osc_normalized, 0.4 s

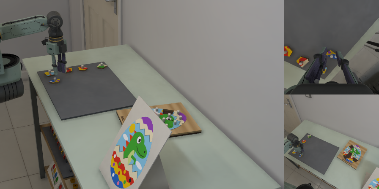R 503 343 904, 0 -1 -100, -83 -56 0, 28. Base. Camera 126 -1505 1766, 35 81 -47, 92 -39 2

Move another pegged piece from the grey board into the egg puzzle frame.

[-0.080, 0.135, -0.085, 0.004, 0.002, -0.119, 0.53, 0.000, 0.000, 0.000]
